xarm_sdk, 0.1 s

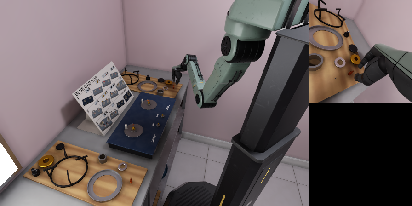R 686 -226 78, 3 1 -100, 98 -20 3, 10, tips 19 35 149, 20 77 150, 8 52 89, -13 48 80. Base. Camera -322 630 865, 66 -44 -61, -54 -84 1
arm.set_servo_cartesian([685.7, -226.1, 78.4, 178.2, -0.8, 78.8])
arm.set_gripper_position(76)
arm.move_thumb(19.3, 35.4, 148.5)
arm.move_index(20.4, 77.3, 150.4)
arm.move_middle(8.4, 52.3, 89.4)
arm.move_ring(-13.5, 48.2, 79.8)
base.move(0.0, 0.0, 0.0)

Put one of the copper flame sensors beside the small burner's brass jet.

arm.set_servo_cartesian([685.0, -224.5, 74.9, 177.8, -0.4, 78.7])
arm.set_gripper_position(78)
arm.move_thumb(19.3, 35.4, 148.6)
arm.move_index(20.1, 77.6, 150.6)
arm.move_middle(8.3, 52.2, 89.4)
arm.move_ring(-13.5, 48.2, 79.2)
